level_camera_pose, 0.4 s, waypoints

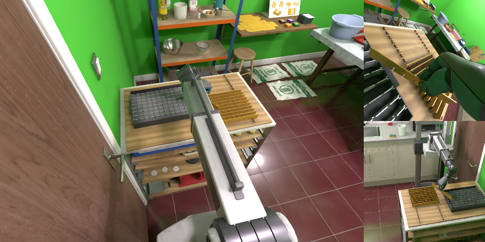R 111 673 750, 6 100 -1, 79 -4 61, 0, tips 14 41 122, 24 53 121, 6 54 122, -8 28 64, -17 31 56. Base. Head -10 50. Camera 1673, 0 77 64, 100 0 0
R528668438506600499579496561000t500500500i500500500m500500500r500500500l500500500 B500500500 E500500

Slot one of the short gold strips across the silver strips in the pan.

R508669450504600495598497522000t501514494i499495499m500493497r500500499l501500501
